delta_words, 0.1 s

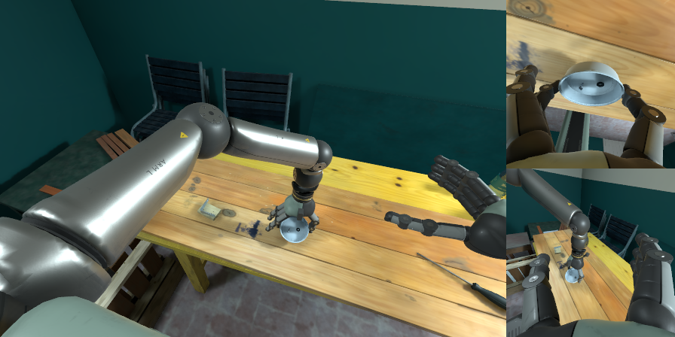R 306 332 267, -59 15 79, 77 -21 61, 126, tips 0 -75 145, 23 74 147, 0 74 147, -23 74 147. L 135 677 401, -4 99 -9, 99 3 -16, 85, tips 0 53 145, 23 -83 143, 0 -49 147, -23 -84 143. Camera 739, 0 71 71, 100 0 0

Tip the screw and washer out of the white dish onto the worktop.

R right 0 tipaway 0 L right 30 up 8 away 8 tipaway 8 cw 3 tipright 1 close 15t500487500i500505502m500525497r500501500
